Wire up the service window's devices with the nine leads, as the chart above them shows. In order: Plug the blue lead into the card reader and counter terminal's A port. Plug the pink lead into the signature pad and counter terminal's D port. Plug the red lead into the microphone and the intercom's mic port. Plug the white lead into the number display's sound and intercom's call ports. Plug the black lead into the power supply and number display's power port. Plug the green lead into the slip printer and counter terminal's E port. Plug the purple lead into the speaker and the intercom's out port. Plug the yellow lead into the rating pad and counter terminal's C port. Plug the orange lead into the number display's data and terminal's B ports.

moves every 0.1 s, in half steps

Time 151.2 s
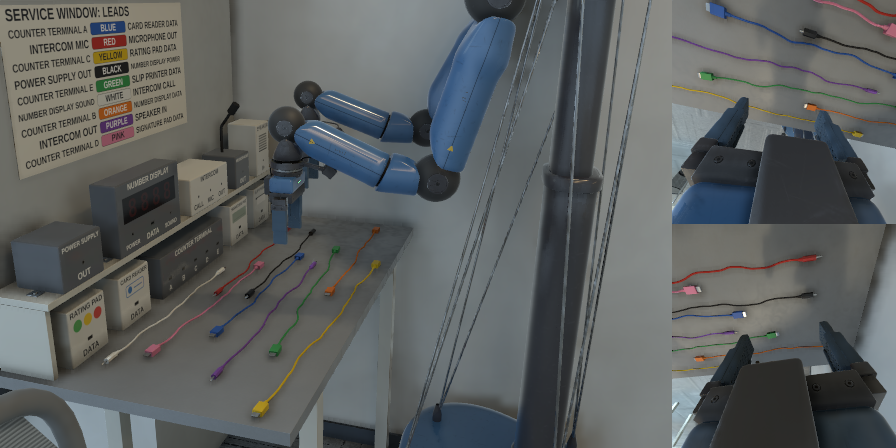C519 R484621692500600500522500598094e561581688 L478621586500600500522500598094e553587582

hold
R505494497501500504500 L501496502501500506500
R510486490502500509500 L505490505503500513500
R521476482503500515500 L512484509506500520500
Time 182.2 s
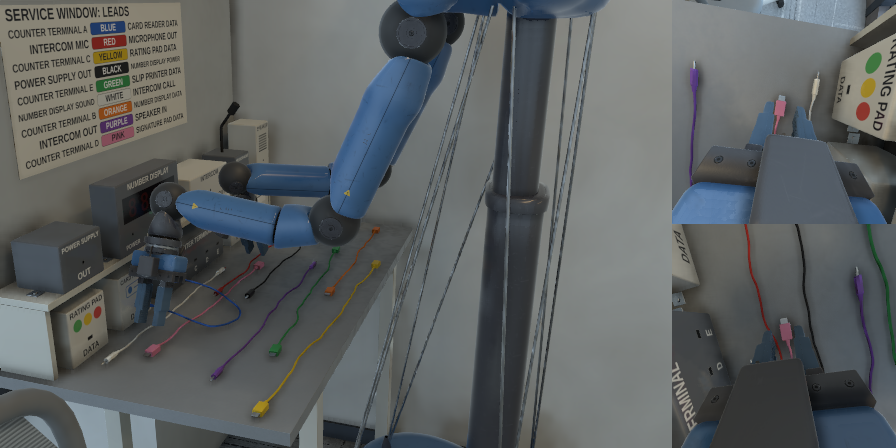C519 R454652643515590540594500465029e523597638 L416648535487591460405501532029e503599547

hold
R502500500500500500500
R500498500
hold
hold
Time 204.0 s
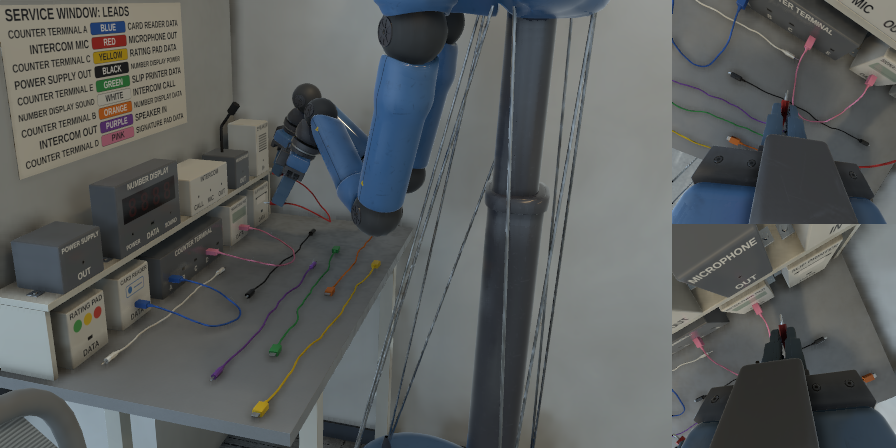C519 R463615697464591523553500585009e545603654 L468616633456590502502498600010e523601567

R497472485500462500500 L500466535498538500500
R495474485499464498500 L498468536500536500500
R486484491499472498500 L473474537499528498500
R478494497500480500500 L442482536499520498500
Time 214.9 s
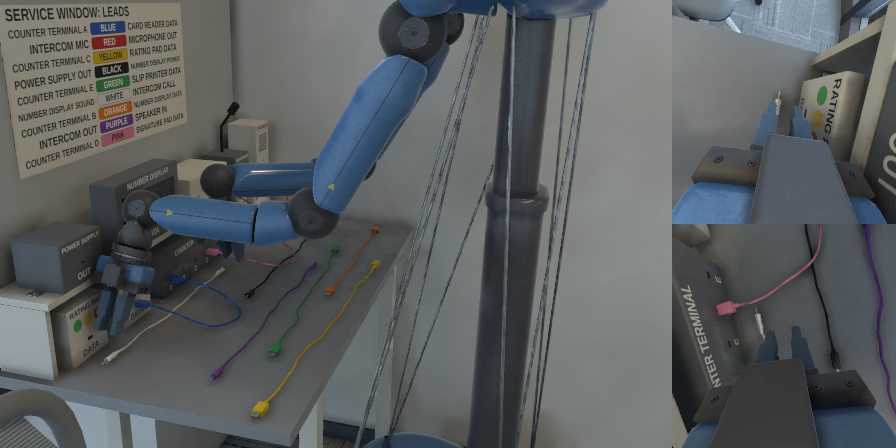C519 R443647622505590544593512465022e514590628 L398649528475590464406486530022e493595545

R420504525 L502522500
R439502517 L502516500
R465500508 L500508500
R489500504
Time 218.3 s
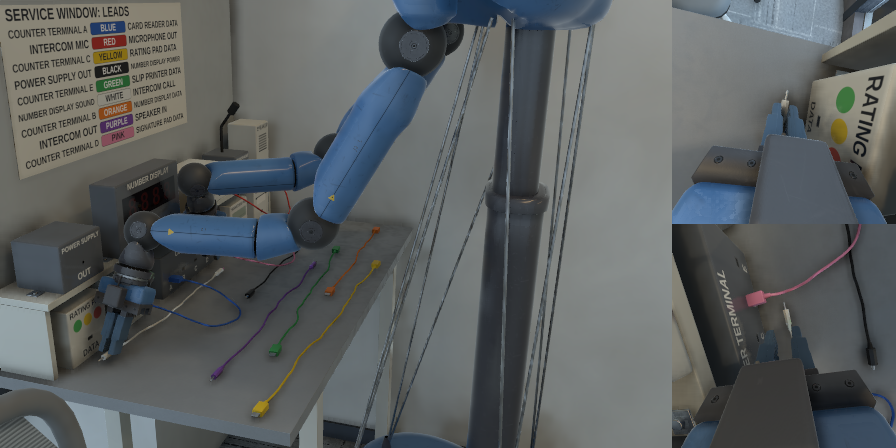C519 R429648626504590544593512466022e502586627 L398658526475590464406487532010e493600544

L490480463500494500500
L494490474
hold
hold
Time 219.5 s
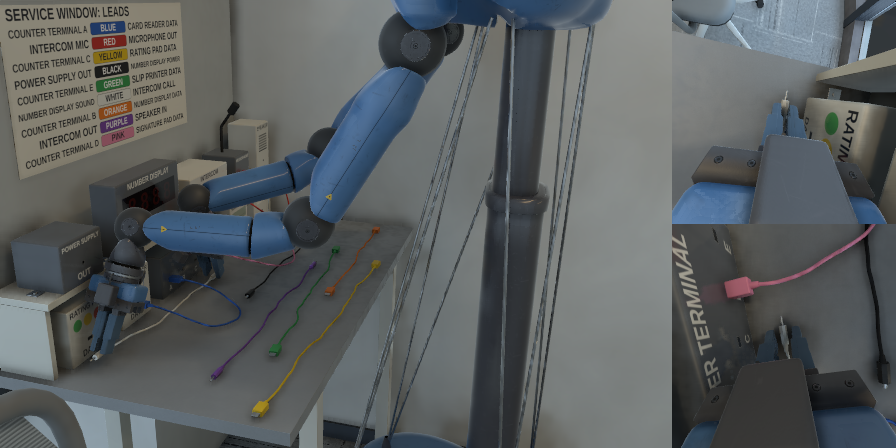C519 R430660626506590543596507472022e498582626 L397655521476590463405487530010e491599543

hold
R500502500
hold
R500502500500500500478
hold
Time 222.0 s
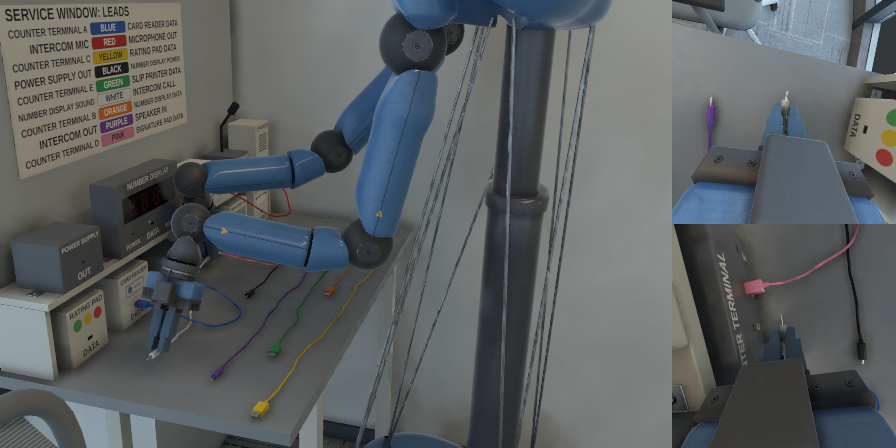C519 R429646622505590543596507472010e500584625 L426651517475590464406486530010e517608542

R500466492498490500500 L596482502499508498500
R504468499499480498500 L575474523499520498500
R509468506500470498500 L549468546499530498500
R512470511500466498500 L530466558499534498500
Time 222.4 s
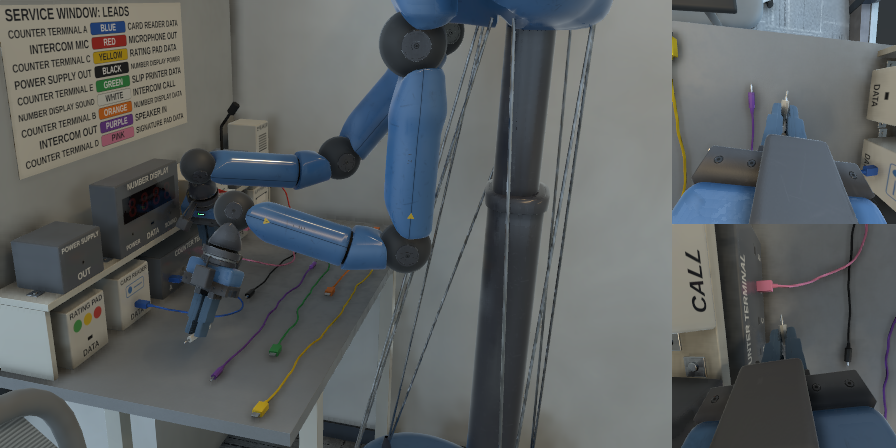C519 R430639622499591542599506490010e504588626 L441645524470590467412488546010e535610542

R514472511500464498500 L519466562499536496500
R512474511500464498500 L514468563499536496500
R512474509500464498500 L514468563499536498500
R512474509500464498500 L515468561499536498500
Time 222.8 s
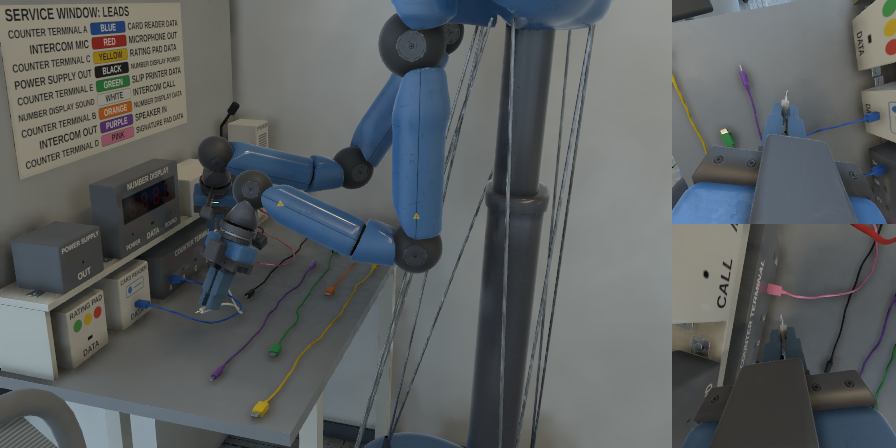C519 R433633624488591540598505517010e512594628 L444638537465590475428491568010e540609542

R514472511500464498500 L515468561499536498500
R514472511502466499500 L514466563499536498500
R512474509502466499500 L516466563499536498500
R512474509500464498500 L516468563499536498500
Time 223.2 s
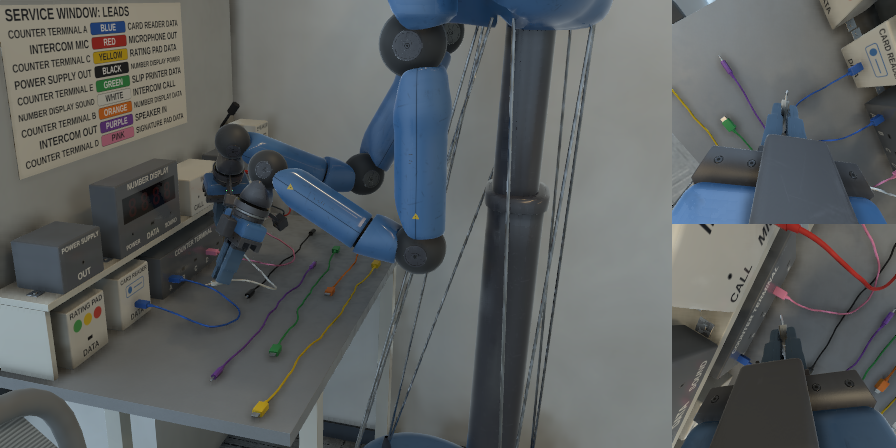C519 R436627626478591537590504543010e518598631 L448631551460590484449493586010e542609540

R512474509500464498500 L517468561499534498500
R512472509500464498500 L517468561498534500500
R513474507502464499500 L516468563498536500500
R513474507502464499500 L516466563496536499500
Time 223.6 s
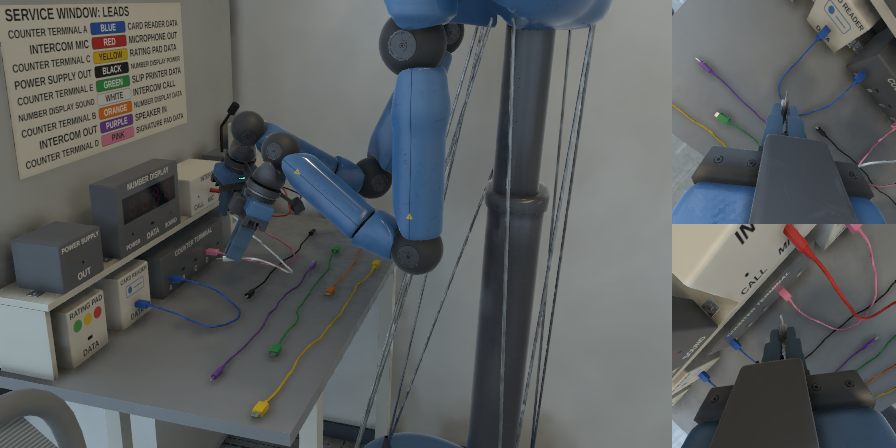C519 R438621628470591530574503567010e524601634 L452623565458590493473495596010e540609540

R514474509500464498500 L515466561496536499500
R514472509500466498500 L515466561498536500500
R513472507502466499500 L516468563498536500500
R513474507502464499500 L517468561500534502500
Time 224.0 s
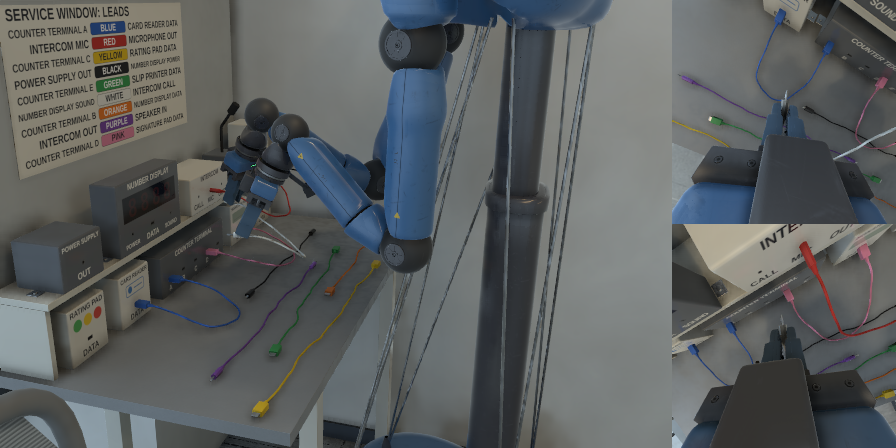C519 R441615630464591522554501584010e527603637 L455616579457590502500498600010e536610542

R512476509502466499500 L515468561501534504500
R510476509500466500500 L502466564501536506500
R506478508500468500500 L485468564500534508500
R496490509502478500500 L452478557499522504500
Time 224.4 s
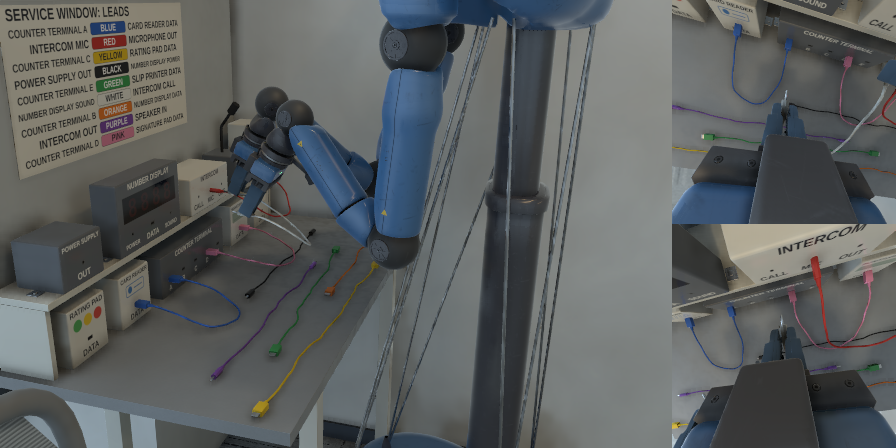C519 R443610631459590513532500595010e529604639 L454609592454588513525499597010e530609546

R484502509500488498500 L421490547499512498500
R473508508500494498500 L405500538497504493500
R469512509 L403508529496500493500
R467514509 L408518524497500495500
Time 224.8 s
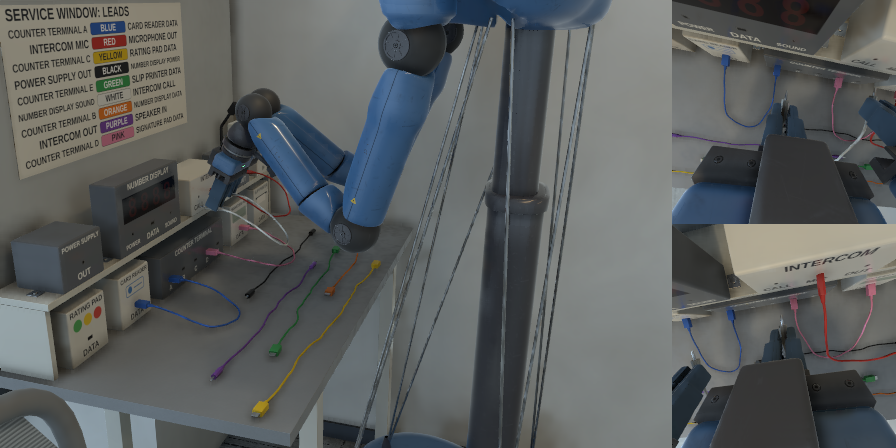C519 R437612634460591512528500596010e527603640 L433610600459590512528500596010e513606557

R467514509 L421524521
R472512508 L441520515
R476506507 L460514511
R480504508 L474510506
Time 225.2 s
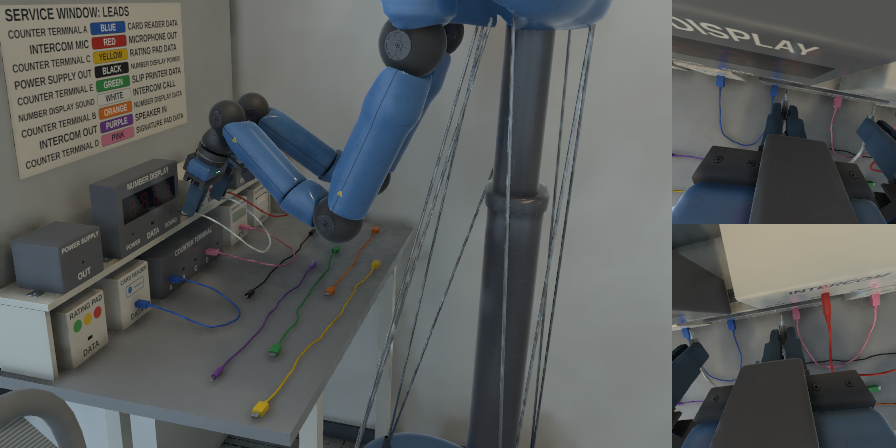C519 R431615635460591512528500596010e523602640 L421614604459591512528500596010e504602561

R482504506 L481506504
hold
R498500500 L498500501
hold
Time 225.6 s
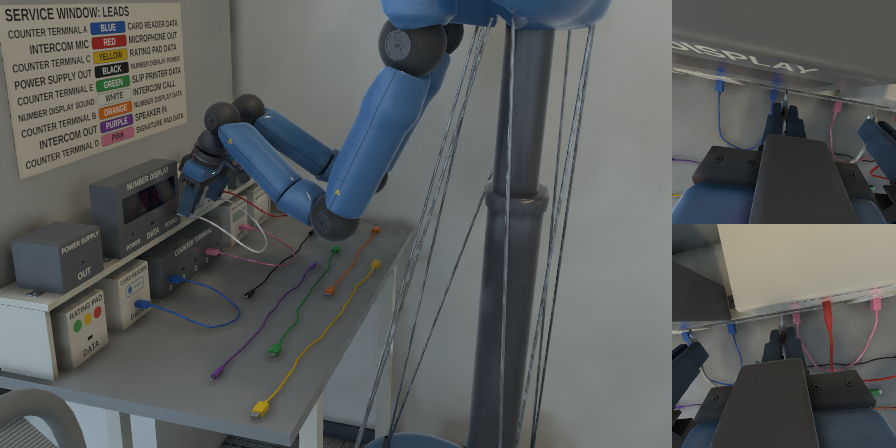C519 R429615636460591512528500596010e521601641 L419615604459590512528500596010e503602561

hold
hold
hold
R500500500
Re504492501 L500502500e502492499
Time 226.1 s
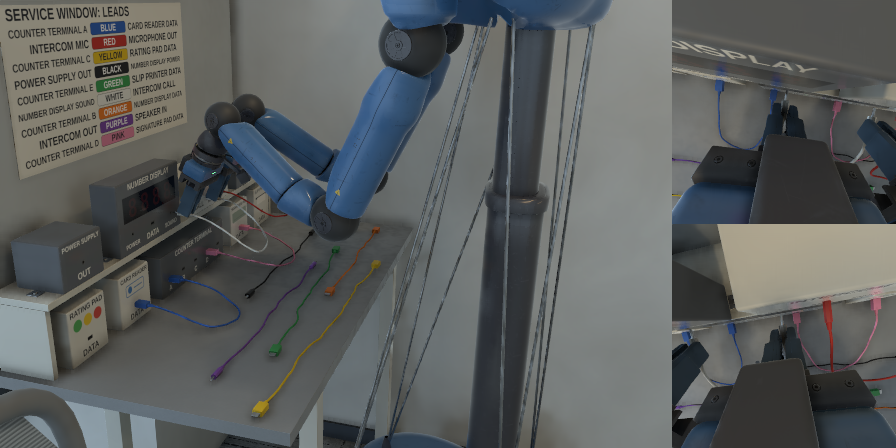C519 R429615636460591512528500596010e522601641 L419615604459590512528500596010e503602561

R500500500e510484502 Le507484496
Re514476503 Le512476493
Re514474503 Le512474493
Re514474503 L502498499e512474494
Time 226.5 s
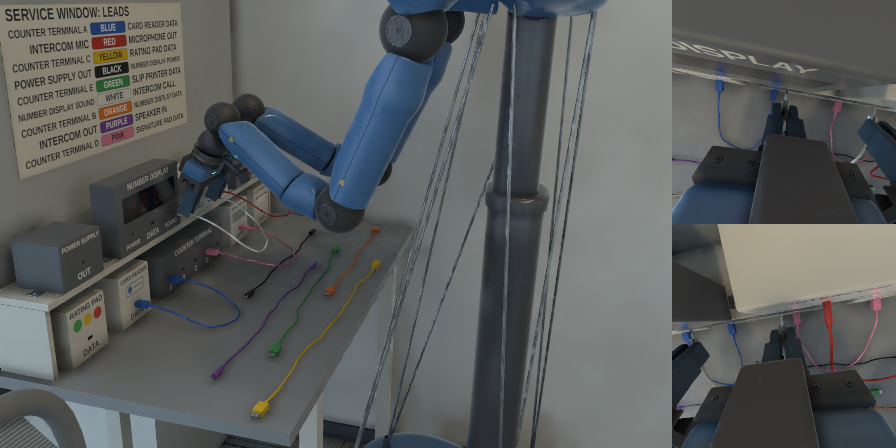C519 R429615636460591512528500596010e524596641 L419615604459590512528500596010e505597560

Re512478503 Le510478494
R500498500e508484502 L500498500e505482497
hold
hold
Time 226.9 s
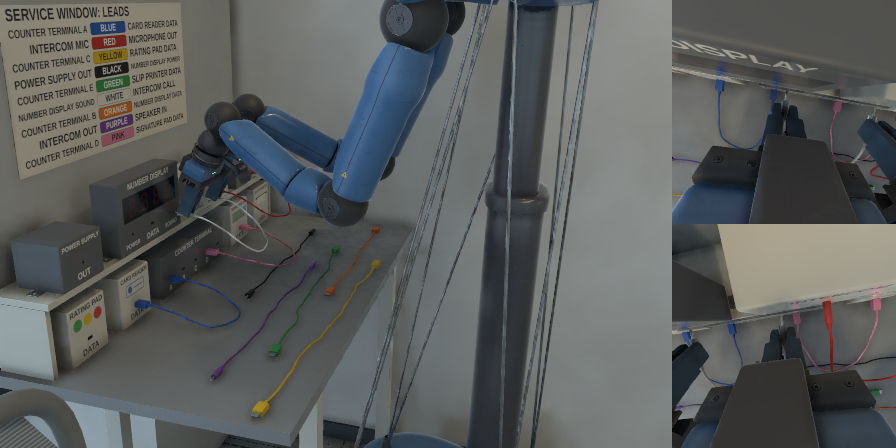C519 R429615636460591512528500596010e525593641 L420615604459591512528500596010e506594559

hold
L500498500
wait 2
R498498500 L498500500
R496498501 L494500501
R491500502 L491498502
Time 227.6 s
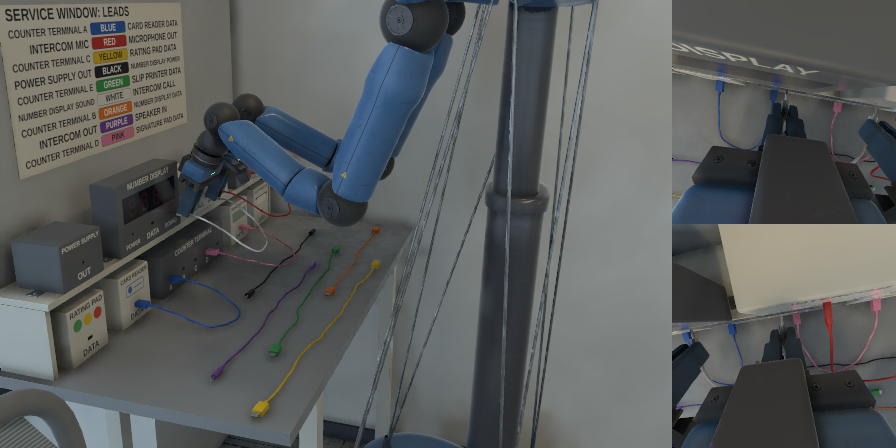C519 R429615636460591512528500596010e525593641 L419615604459590512528500596010e506594559

R489500504 L489498504
R489500504 L489500504
R488500506 L487498505
R491498504 L489498504
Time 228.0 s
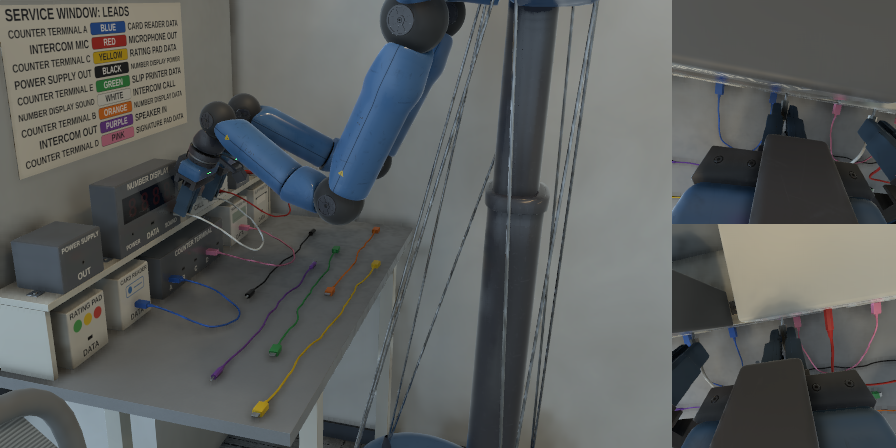C519 R427615637460591512528500596010e523592641 L417615605460591512528500596010e504593560

hold
hold
hold
R485500505 L485500503
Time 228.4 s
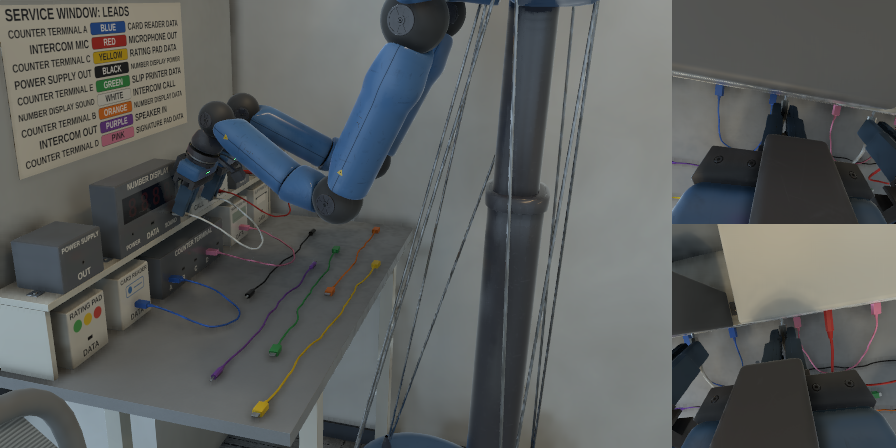C519 R426615637460591512528500596010e522592641 L417615605460591512528500596010e503593561

R475498509 L476500507
R471498510 L469498509
R467500511 L463500510
R467500511 L467500509
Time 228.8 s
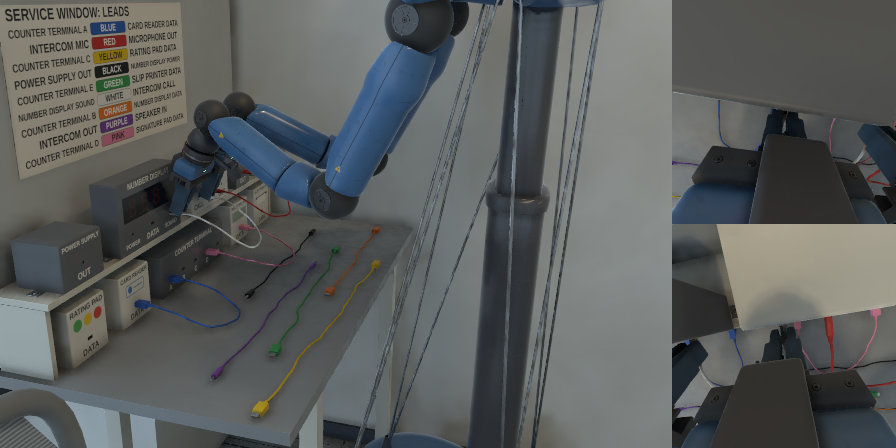C519 R425615637462592512528499596010e519590641 L415615605461592511528500596010e500591562

R473500508 L474500506
R491500502 L489500504
R504500499 L502500499
R507500497 L504500499
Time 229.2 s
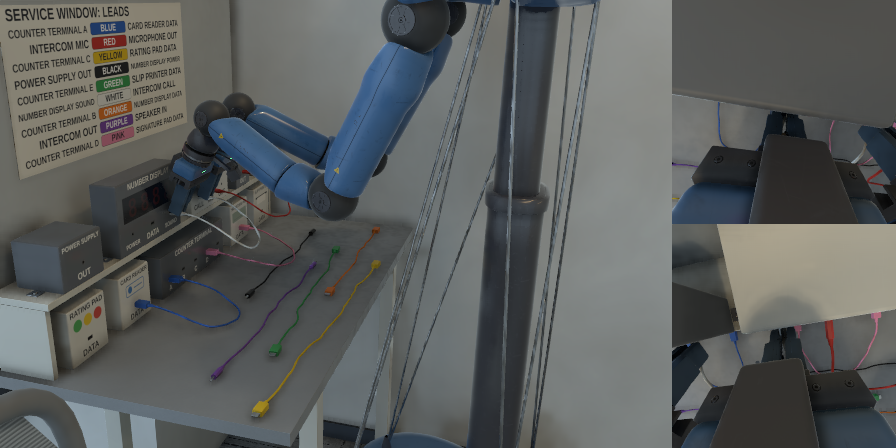C519 R424615637460591512528500596010e521591641 L414615605460591512528500596010e502592561

hold
hold
hold
R504498499500500500512 L502500500500500500512
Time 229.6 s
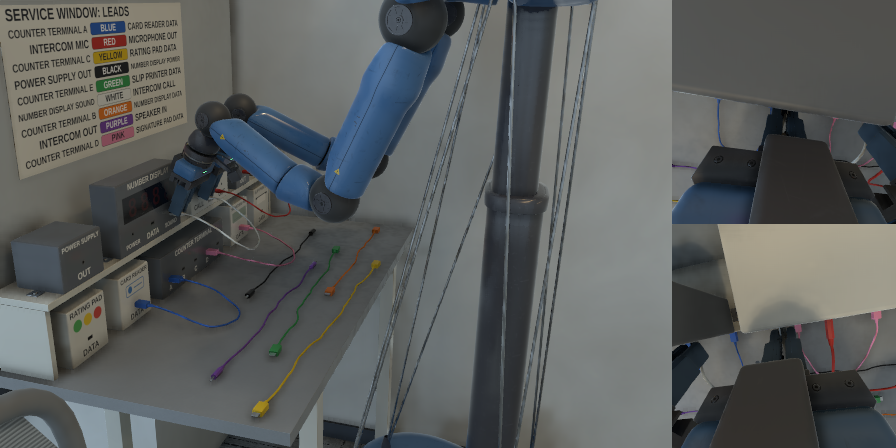C519 R424615637459590512528500596010e521591641 L414615605459590512528500596010e502592561

hold
hold
hold
R500500500
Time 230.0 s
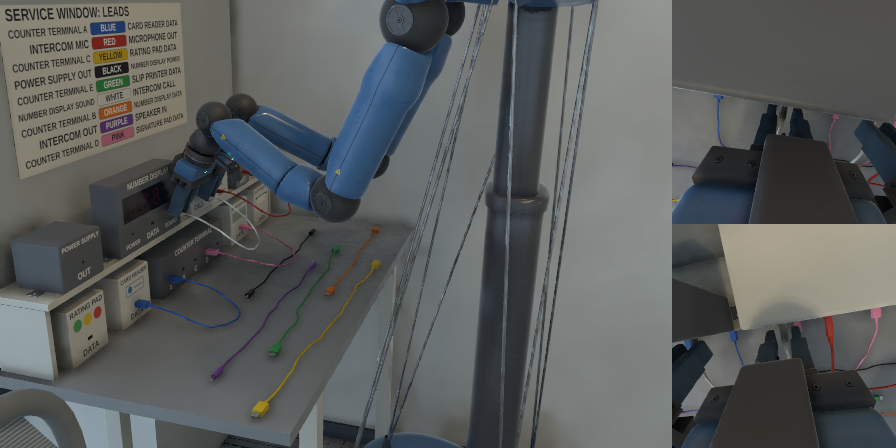C519 R425615637459590512528500596022e522592641 L415615605459590512528500596022e503592561

hold
hold
hold
hold
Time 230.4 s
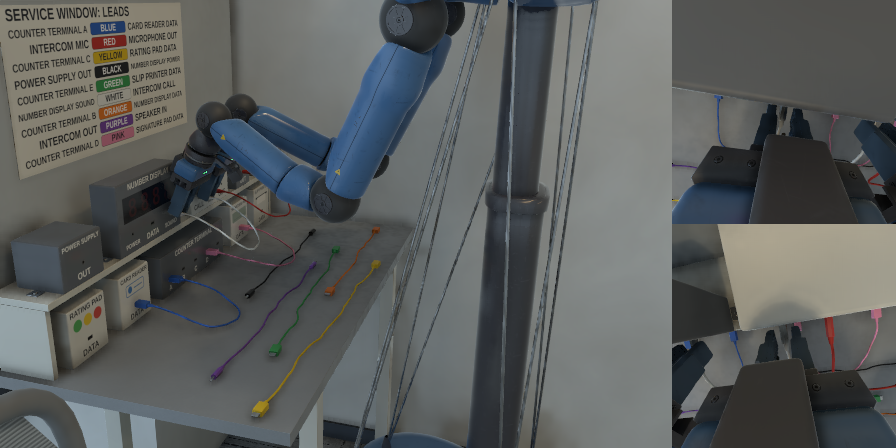C519 R424615637459591512528500596022e522591641 L415615605459591512528500596022e503592561

R502498500
hold
hold
R520478494 L520478494
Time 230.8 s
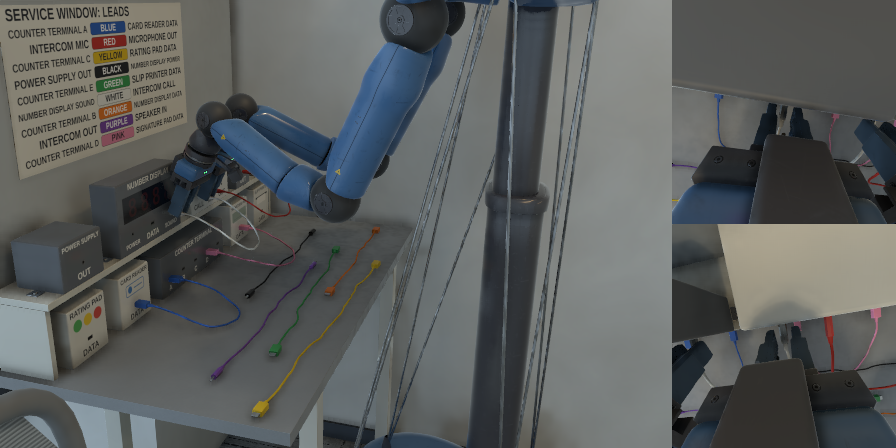C519 R425615637459591512528500596022e522591641 L415615605459591512528500596022e503592561

R542458487500500500503 L542458487500500500503
R570460479 L570458479
R595470473 L595470473
R605478471500502498500 L605478471500498500500
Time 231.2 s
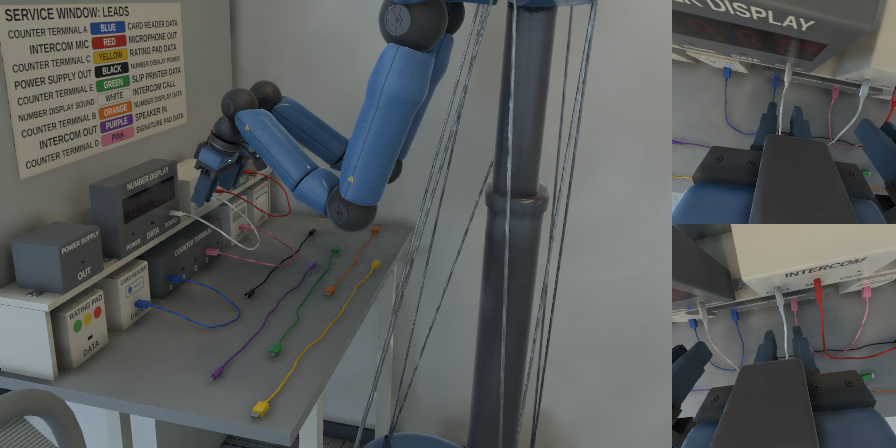C519 R441607632459590512528500596025e530595641 L432607600459590512528500596025e511595557

R606484475500504498500 L603484471500496500500
R602498495500512500500 L597498473500488498500
R594512518498522500500 L585512479499478498500
R575526540498530500500 L558524487498468500500
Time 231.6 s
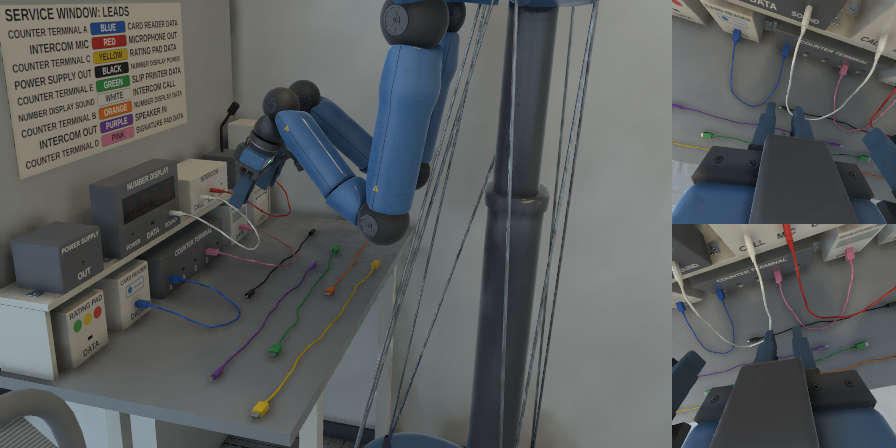C519 R463607633460590516539501592025e546599643 L451607595458590507516500599025e525599550

R555534556500536498500 L536534496500464500500
R541538563500538498500 L523540499500462498500
R537540564500538498500 L516538500500462498500
R537540564500538498500 L517538498500464500500
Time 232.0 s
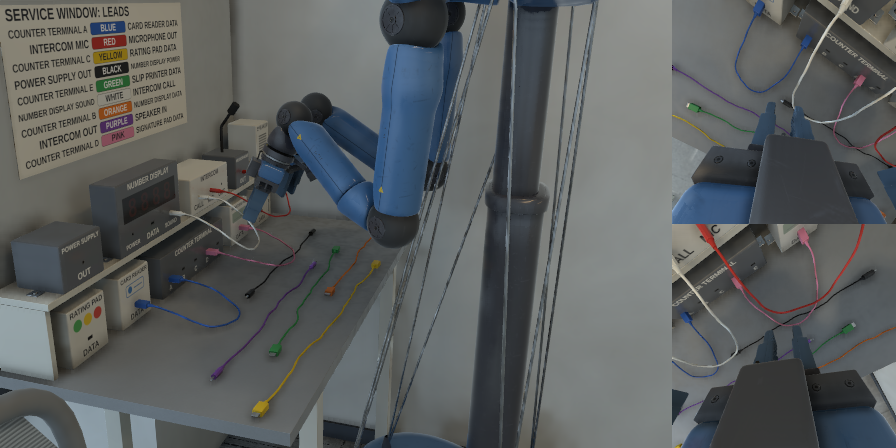C519 R472615647468591526563500577025e558600647 L456615595458591495487500599025e530600547

R537538562500538500500 L521538499500464500500
R539536562502538500500 L521538499500462500500
R539536562502536500500 L520538501500462500500
R539538560500536500500 L520538501500464500500
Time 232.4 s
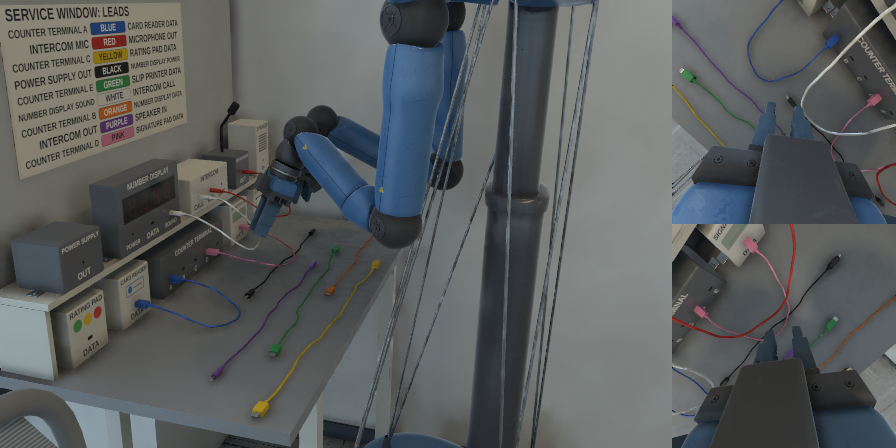C519 R480624660476591535583500556025e567600648 L461624594461590483459500591025e531600547

R539538560500538500500 L520538501500462498500
R537538562502538499500 L519538498502462500500
R537538562502536499500 L518538500502464500500
R539536560500536500500 L522538501502464500500
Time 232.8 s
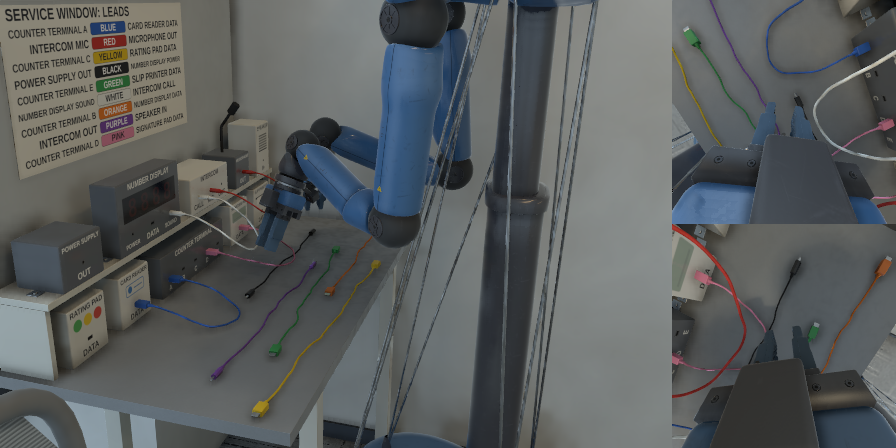C519 R489632674487591540595499531025e573599647 L465632594467590473435499576025e530600548

R541536561500538500500 L522538501503464503500
R539538560500538500500 L520538501505464503500
R539538560502538500500 L520538501506464501500
R539538560502538500500 L522538501504464499500
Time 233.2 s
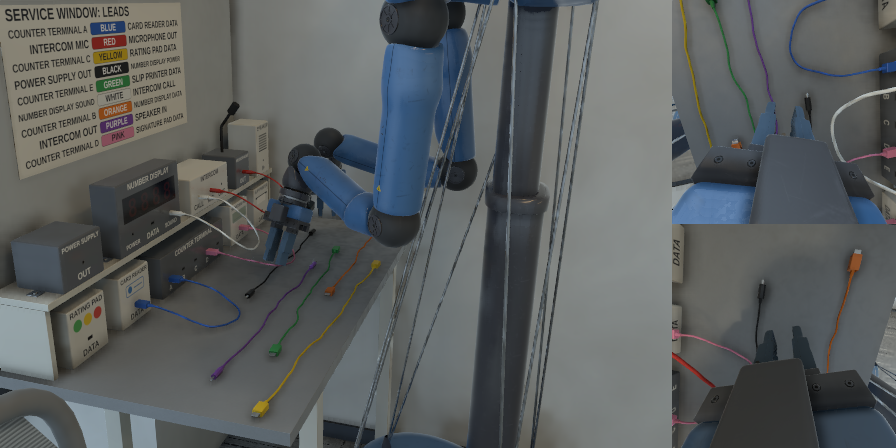C519 R498641687499591542600500502025e575598644 L470641595474591468417496556025e530600548

R535538560500536500500 L520538503504464499500
R525538561500536500500 L509540506502464499500
R504536561502534500500 L490538510499464498500
R463530553502522499500 L455530518495474495500
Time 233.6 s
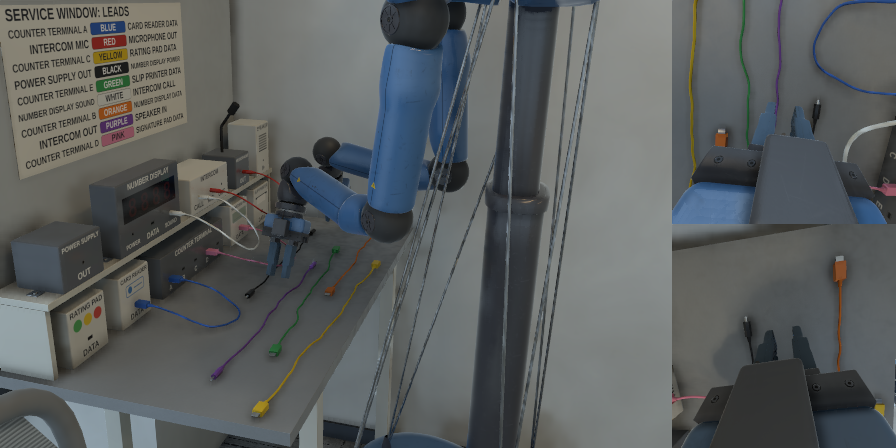C519 R501649700510591541597500476025e569599643 L470649596484591462405497531025e527599553

R426524544500510498500 L422522525495486495500
R421516531500504500500 L421516523497494495500
R438508519 L439510517499498498500
R468502507 L467502509
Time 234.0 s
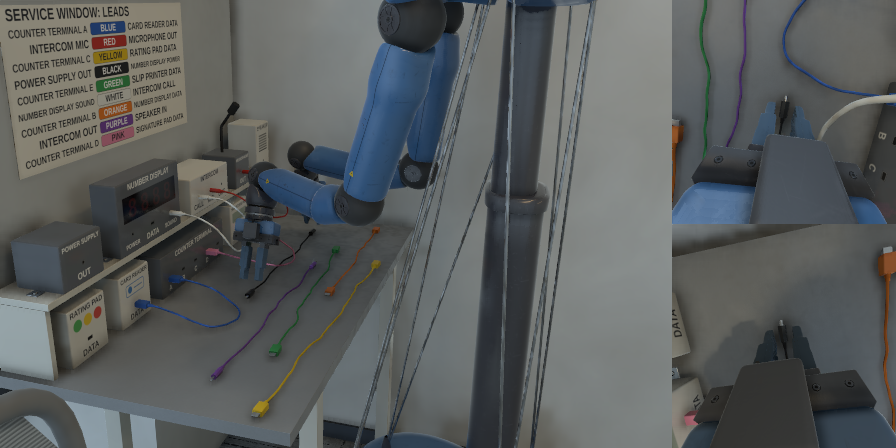C519 R486653707512591541596499473025e553600650 L454653601489590459404501527025e515595565

hold
R502496499
L502498500
hold
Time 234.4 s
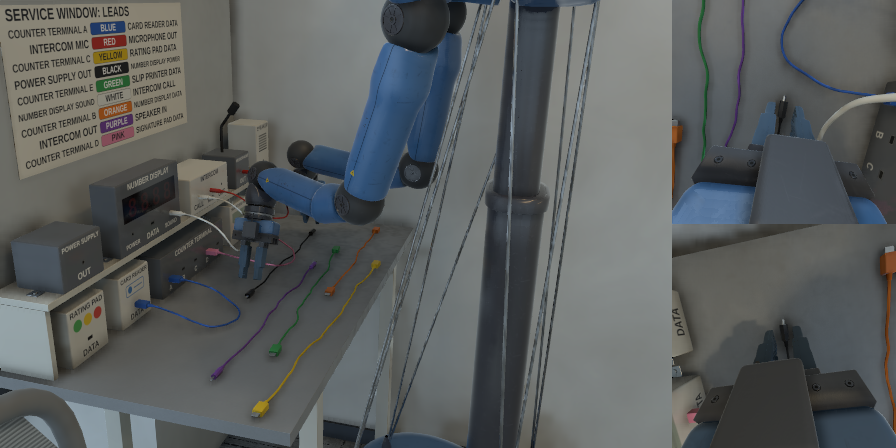C519 R486652707511591541596500474025e552599650 L455652601489591459404500527025e514595565

hold
R500512500500502500500 L500510500
R500526498500504500500 L502526500500498500500
R500534498 L504534501500496500500
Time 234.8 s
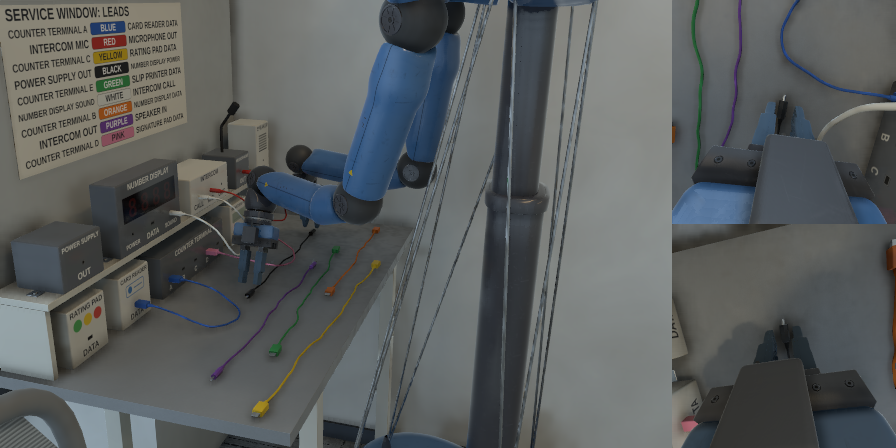C519 R486656707512591541596500472025e552599651 L454656601489590459403500526025e514594565

R500532500500502500500 L502532500
R500526500 L502528500
R500520500 L500520500
R500512500 L500510500
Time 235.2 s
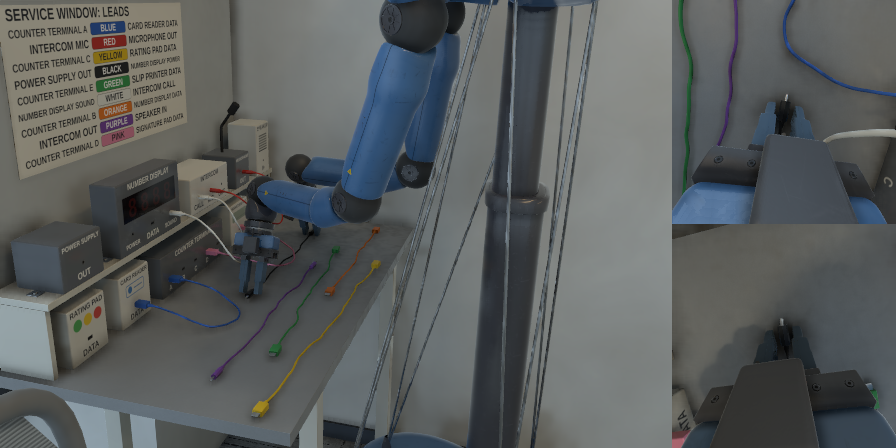C519 R486662707513591540596499471024e551599651 L455662601489591459403500525025e513594566

hold
hold
R502502500500500500475 L500502500500500500475
hold
hold
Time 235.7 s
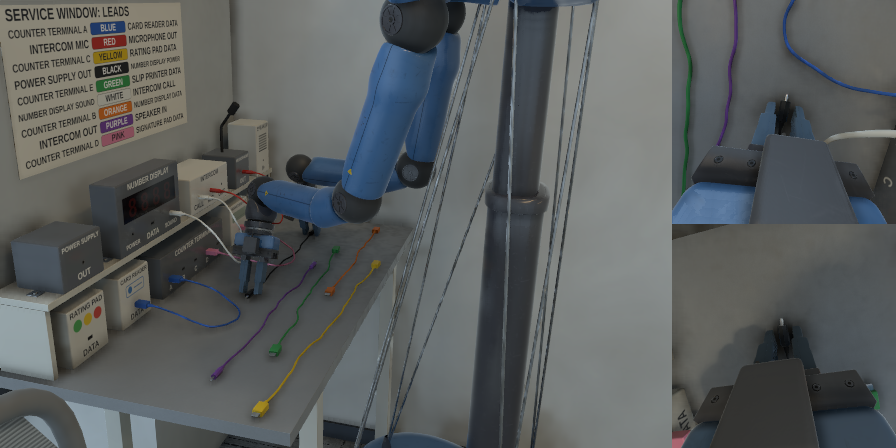C519 R486662707512591541596500471023e551599651 L455662601489591459403500525024e513594566

hold
L500502498
R500502500
hold
R500496500 L500496500
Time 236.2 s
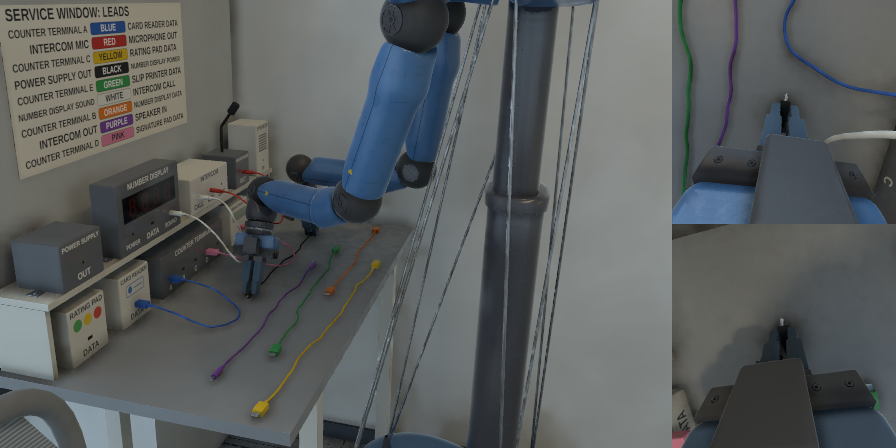C519 R486662707512591541596500471012e551599651 L455662601489591459403500526012e513594566

R500484500 L500486500
R500470500 L500470500
R500460500 L500460498
R502466500 L500466498
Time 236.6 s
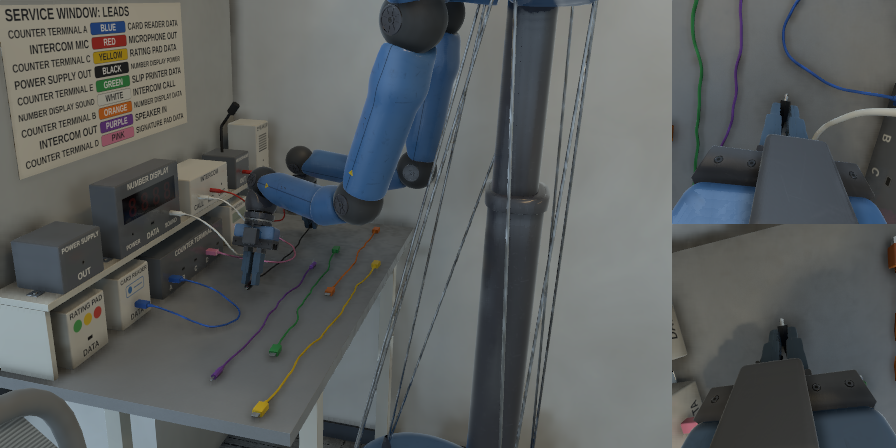C519 R486655707512591541596500471012e552599651 L455655601489591459403500526012e514595565

hold
R500498500
hold
hold
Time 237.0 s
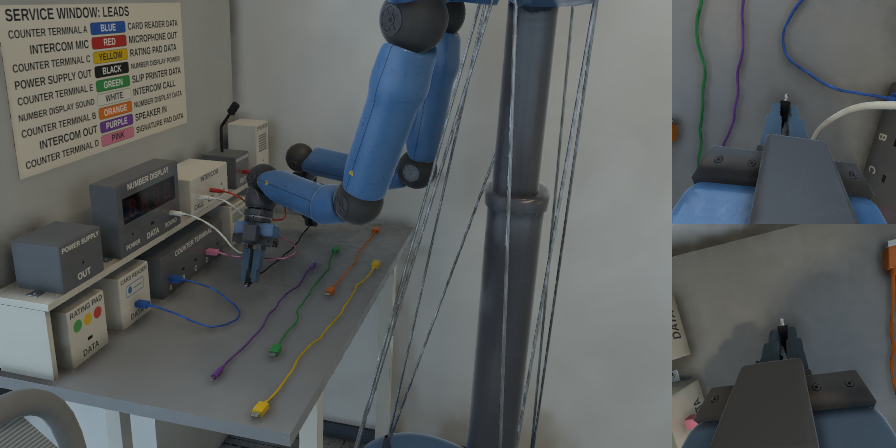C519 R486654707512591541596500471012e552599651 L455654601489591459403500526012e514594565

hold
R527498492 L524498495
R554498480 L548498488
R576496464500498500500 L565496478500504500500
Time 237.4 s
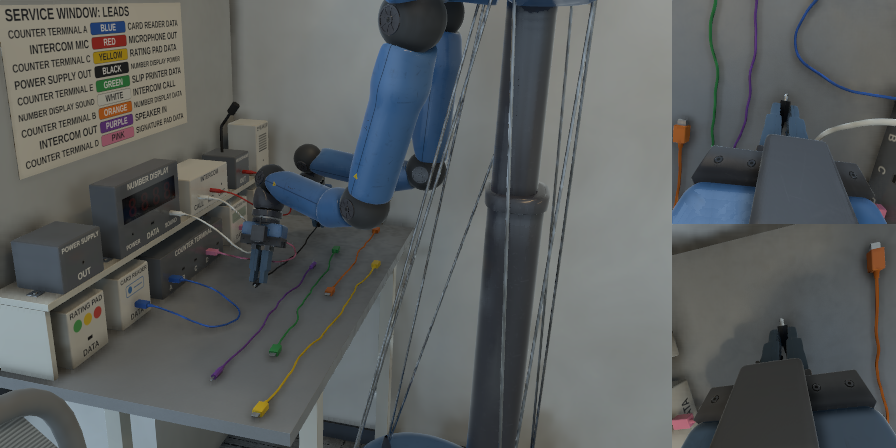C519 R493654704512591540596500472012e557600648 L461654599489591459403500526012e517596563

R578492446500492500500 L567492468500508500500
R546482424500484500500 L540484458500516500500
R505474409500476500500 L506476448500524500500
R475472404500470500500 L482472445498530500500
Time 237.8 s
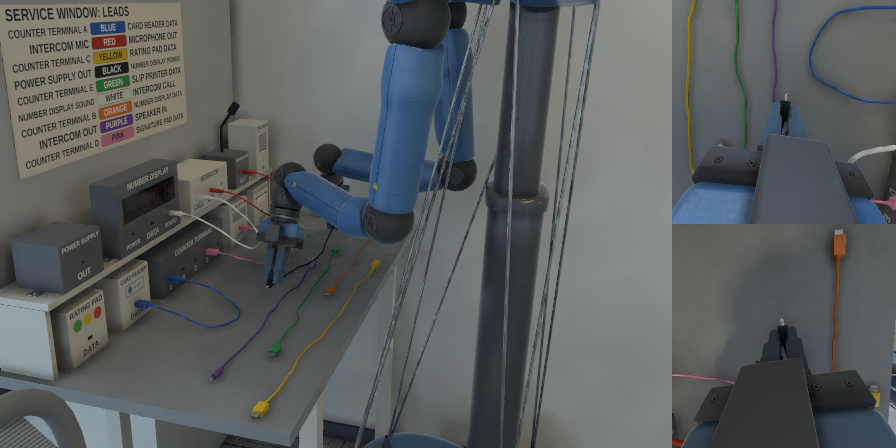C519 R501649686506590542599500486012e574599643 L468650589483591462408499540012e527599551

R461472403498468500500 L469472446498532500500
R455472401498468500500 L467470447498532500500
R457470402498470500500 L469468446500530502500
R459470402498470500500 L471468446500530502500
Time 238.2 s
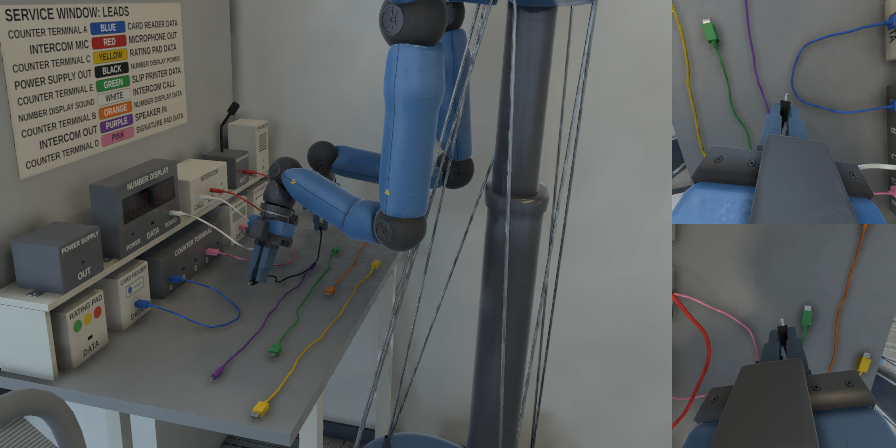C519 R492643665496590543600500509012e574599648 L461643578474591467420500560012e533600544

R457468402498468500500 L471470446500532500500
R456468399500468500500 L469470446498532500500
R456470399500468500500 L469470448498532501500
R456470399498468500500 L471470448500532502500
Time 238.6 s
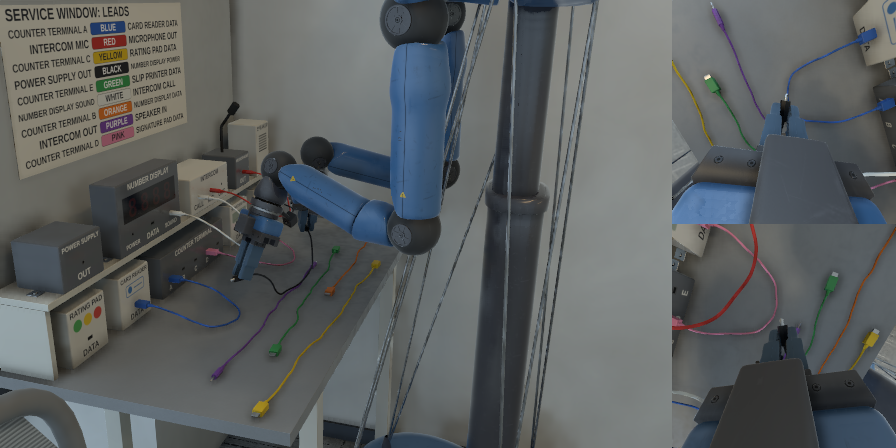C519 R483636644486590541594500533012e565600649 L454637566467591474437500578012e539600539

R456468399498468500500 L471468448500532500500
R458468398498468500500 L471468448500532500500
R458470398498468500500 L471470446498530501500
R457468400498468501500 L471470446498530501500
